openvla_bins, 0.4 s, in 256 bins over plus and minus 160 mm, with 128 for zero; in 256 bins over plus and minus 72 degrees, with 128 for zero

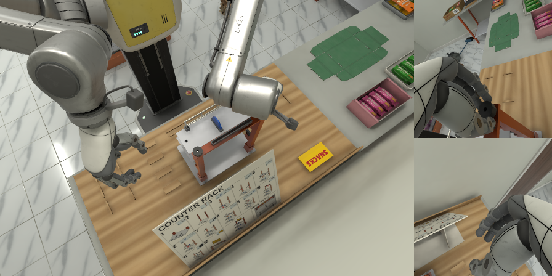R -150 52 477, 31 21 93, -38 92 -8, 37, tips 14 24 134, 26 77 136, 7 78 135, -11 43 71. L 166 -82 645, 2 38 93, -48 82 -32, 21, tips 15 -30 134, 26 -68 135, 7 -67 135, -11 -43 71. Base. Camera 1701, -2 -38 -92

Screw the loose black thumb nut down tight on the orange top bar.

128 128 128 128 128 128 92 128 128 128 128 128 128 128 128 128 128 128 128 129 128 128 129 149 180 13 128 127 128 127 129 128 128 129 127 128 128 125 128 128 128
